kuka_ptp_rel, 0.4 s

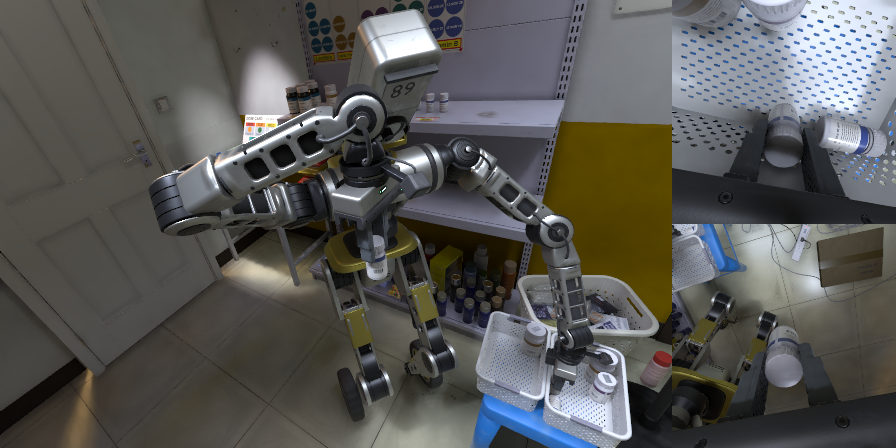R joints 128 38 -87 104 127 -107 37, 339 -135 1140, 0 0 -100, 59 -81 0, 30. L joints 43 37 -112 44 -81 29 50, 359 386 455, 0 0 -100, 65 -76 0, 32. Torso joints 347. Base. Camera 718 -272 1448, -83 18 -53, 30 94 -15

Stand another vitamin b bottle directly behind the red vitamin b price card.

R: PTP_REL {A1 0.83, A2 0.07, A3 -1.03, A4 0.08, A5 0.38, A6 0.56, A7 6.10}
R: GRIP(0.3)
L: PTP_REL {A1 3.21, A2 2.83, A3 -2.51, A4 6.04, A5 -3.11, A6 0.54, A7 4.94}
L: GRIP(0.3)
